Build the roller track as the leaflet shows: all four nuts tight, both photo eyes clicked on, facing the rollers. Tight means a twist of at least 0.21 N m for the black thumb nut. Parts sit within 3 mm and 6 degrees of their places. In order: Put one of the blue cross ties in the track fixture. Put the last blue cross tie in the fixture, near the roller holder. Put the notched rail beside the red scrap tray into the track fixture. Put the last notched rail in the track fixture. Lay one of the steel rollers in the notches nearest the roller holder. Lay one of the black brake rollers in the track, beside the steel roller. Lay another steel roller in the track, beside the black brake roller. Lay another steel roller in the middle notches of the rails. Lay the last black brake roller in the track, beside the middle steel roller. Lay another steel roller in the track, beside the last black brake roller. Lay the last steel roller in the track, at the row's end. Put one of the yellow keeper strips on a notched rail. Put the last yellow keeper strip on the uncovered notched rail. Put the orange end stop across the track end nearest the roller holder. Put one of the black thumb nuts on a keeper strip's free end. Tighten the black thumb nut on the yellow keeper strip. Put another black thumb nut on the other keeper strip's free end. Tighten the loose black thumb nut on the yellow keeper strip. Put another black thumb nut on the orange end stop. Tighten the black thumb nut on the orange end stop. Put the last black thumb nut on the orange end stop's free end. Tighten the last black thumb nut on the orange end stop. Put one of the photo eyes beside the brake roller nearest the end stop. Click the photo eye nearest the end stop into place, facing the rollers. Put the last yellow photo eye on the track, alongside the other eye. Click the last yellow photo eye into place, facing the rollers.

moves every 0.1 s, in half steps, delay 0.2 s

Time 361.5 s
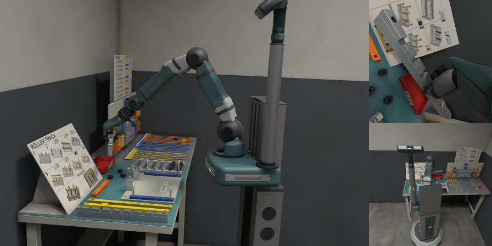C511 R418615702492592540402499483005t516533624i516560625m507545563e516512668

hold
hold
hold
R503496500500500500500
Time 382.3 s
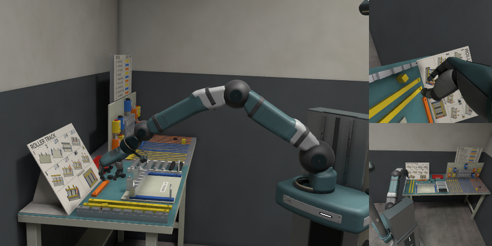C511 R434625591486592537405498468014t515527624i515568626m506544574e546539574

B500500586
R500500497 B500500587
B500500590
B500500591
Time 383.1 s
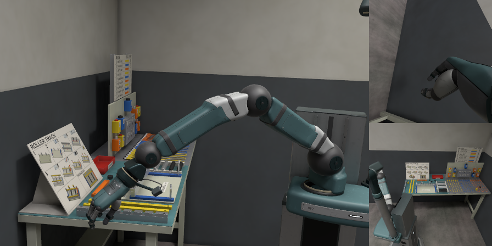C511 R448625496470592526432498427014t515527624i515568626m506544574e555539535

B500500587
B500500584
B500500580
B500500577
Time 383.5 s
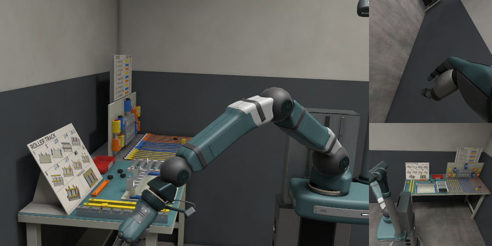C511 R472625454464592517452498412014t515527624i515568626m506544574e566539519

R500500500 B500500574
B500500569
R499500502 B500500563
B500500558
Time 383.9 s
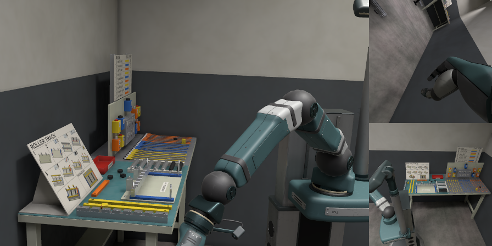C511 R501625423461592509472498404014t515527624i515568626m506544574e579539507

B500500552
B500500546
R500498500 B500500539
B500500533
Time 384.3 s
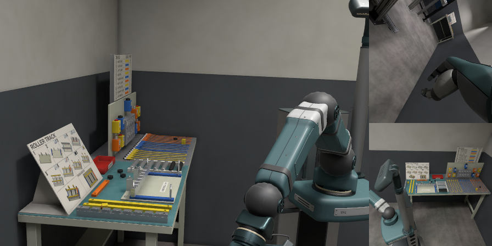C511 R526625405460592503488498401014t515527624i515568626m506544574e590539500

R499500502 B500500526
B500500519
B500500512
R497500500
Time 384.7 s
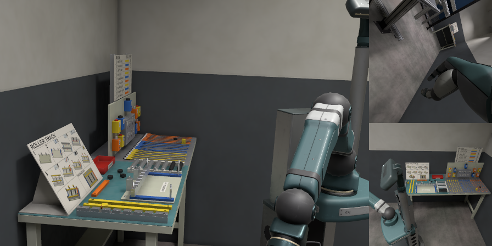C511 R541625397460592500497498400014t515527624i515568626m506544574e598539496

B497500501
R500500500 B491500498
B484500497
B476500496
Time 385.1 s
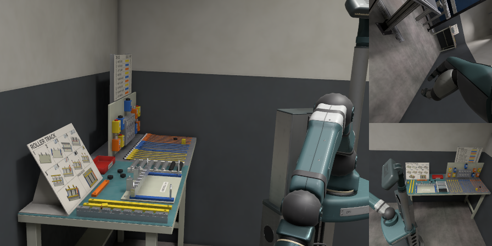C511 R543626396460592499498498400014t515527624i515568626m506544574e599539496

B469500496
B463500495
B457500494
B451500493
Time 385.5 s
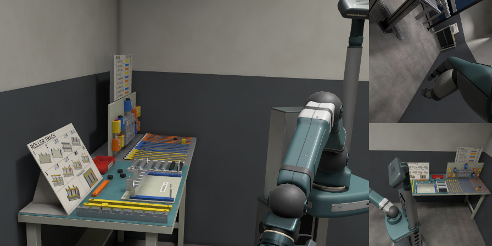C511 R537625407460592500497498400014t515527624i515568626m506544574e595539505

B446500493
B441500492
B437500492
B432500491
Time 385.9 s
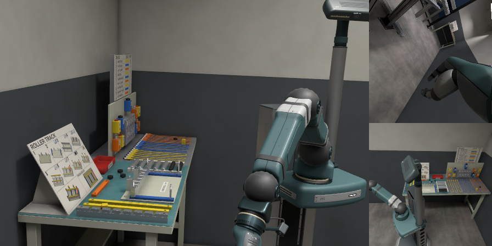C511 R527625427460592500495498400014t515527624i515568626m506544574e587539523

B429501490
B426501490
B425501491
B423500492
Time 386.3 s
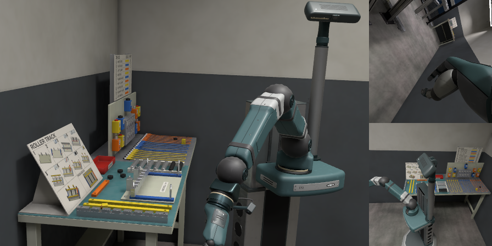C511 R512625456460592501493498400014t515527624i515568626m506544574e575539549

B422501491
B421501490
R499498502 B423501490
B424500492
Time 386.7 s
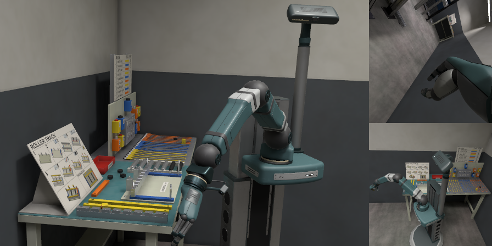C511 R497625489460592502490498401014t515527624i515568626m506544574e563539579

B426500492
B428501491
B431501490
B436501492
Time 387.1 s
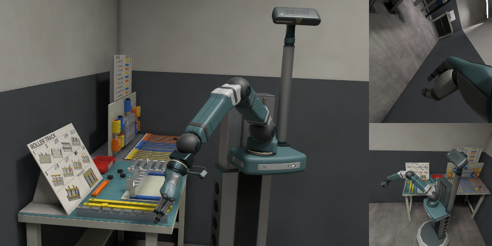C511 R485625520460592503488498401014t515527624i515568626m506544574e552539610

B440500494
B444500494
B450500494
B455500493
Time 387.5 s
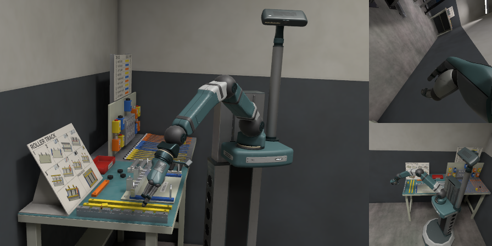C511 R474625547460592504486498401014t515527624i515568626m506544574e542539636

B462500495
B468500496
B475500497
B481500498
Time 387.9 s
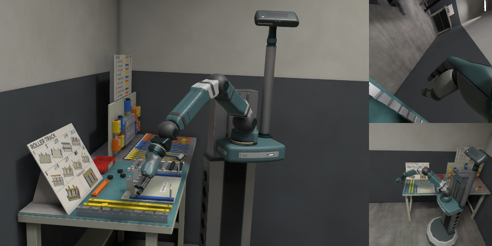C511 R466625566461592505484498401014t515527624i515568626m506544574e536539655

B488500498
hold
hold
hold
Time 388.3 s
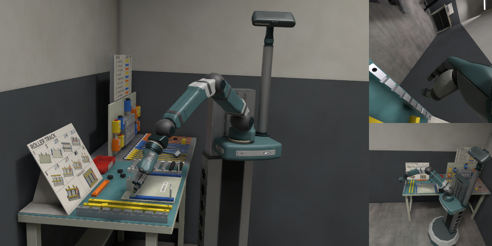C511 R463625574461592505483498401014t515527624i515568626m506544574e534539664

hold
hold
hold
R499500502
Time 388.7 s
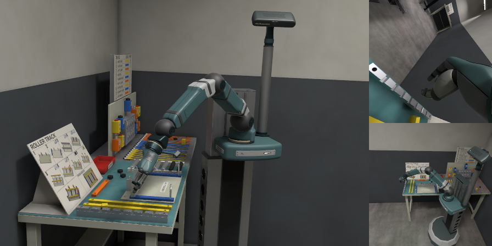C511 R463625573461592505483498401014t515527624i515568626m506544574e534539664

R487500507502498504500
R473500514502496510500
R452506525503492518500
R440514534505490522500
R448536527505492519500
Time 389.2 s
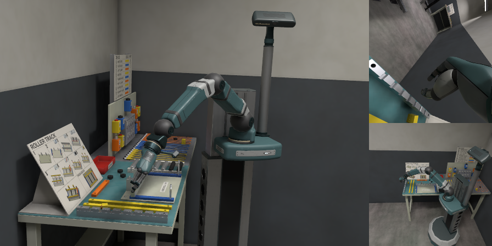C511 R461625575458591505485499401014t515527624i515568626m506544574e533539664

R465558518503496512500
R484560507
R493548505
R499526502
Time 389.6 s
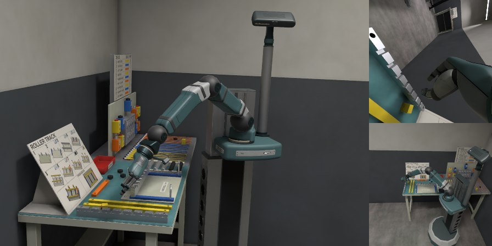C511 R451632580447585505490500400014t515527624i515568626m506544574e528543665

hold
hold
hold
hold
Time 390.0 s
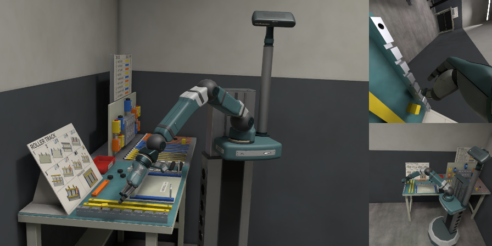C511 R450638580446584505490500400014t515527624i515568626m506544574e527546663

hold
R500528500
R502556501
R502570501
R500560500
R500540500
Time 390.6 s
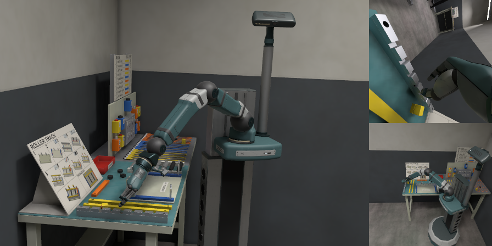C511 R450644580446584505490500400014t515527624i515568626m506544574e526549662

R500522500
R500508500
hold
hold
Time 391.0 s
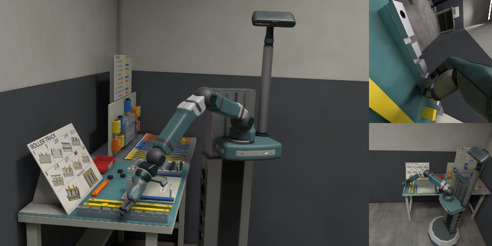C511 R450653580446584505490500400014t515527624i515568626m506544574e524554660

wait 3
Rt500504501i500494500
hold
Rt500505500i500493500
Rt500506500i501493500
Rt500506499i500498499
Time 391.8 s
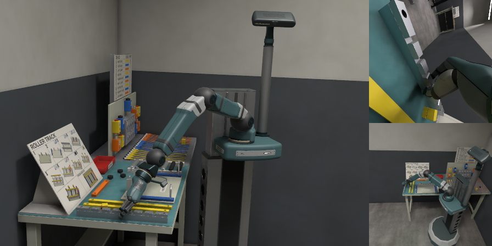C511 R450653580446584505490500400010t515529625i515563626m506544574e524555660

Ri501494498
Rt501511496i502487495m500500497
Rt501517494i503480493
Rt502518493m500500497
R502500501t502518494m500500497
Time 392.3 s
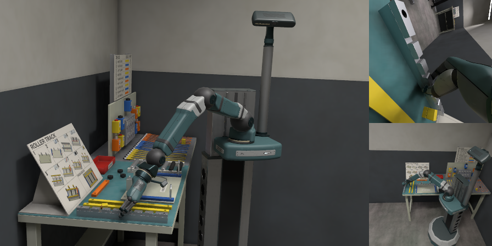C511 R450653580446584505490500400005t515532625i515560626m506544573e524554660

Ri504481493m500500497
Rm500500497
Rm500500497
hold
Rm500500497
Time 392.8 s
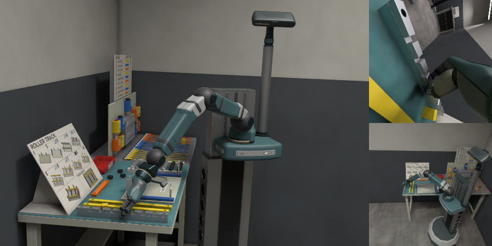C511 R450653580446584505490499400005t516533624i518560626m506544568e524554660

hold
Rm500500497
R503498500
R503490500
R503476500
R500456500
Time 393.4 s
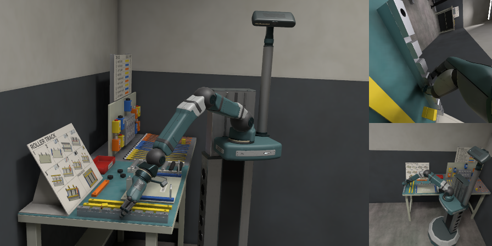C511 R450653580446584505490499400005t517533624i518560626m506544564e524554660

R500428500
R500404500
R500394500
R500396500t502519493i500481492m500501499
